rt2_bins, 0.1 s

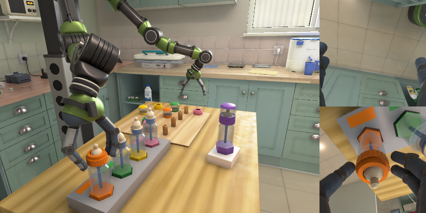R 491 -721 994, 18 -5 -98, 44 90 3, 53, tips 0 -35 145, 12 35 146, -12 35 147. L 601 220 896, 0 0 -100, -100 0 0, 126, tips 0 75 145, 12 -74 147, -12 -74 147. Base. Camera 748 -1087 1262, -26 91 -33, 96 26 -2

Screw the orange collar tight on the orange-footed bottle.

0 128 127 128 128 128 165 158 128 131 128 128 125 128 128 125 128 128 128 128 128 128 128 0 128 128 128 128 128 128 128 128 128 128 128 128
